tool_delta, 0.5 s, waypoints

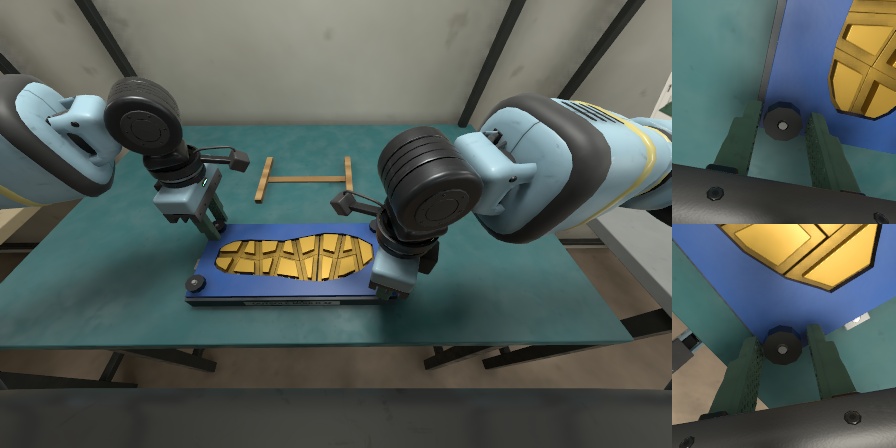R 82 340 155, 2 100 0, 34 -1 94, 36. L -230 340 267, -1 100 -1, 2 -1 -100, 36. Base. Head 0 52. Camera 394, 0 78 62, 100 0 0

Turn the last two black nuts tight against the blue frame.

R501500500500501367500 L500500500500500368500 B500500500
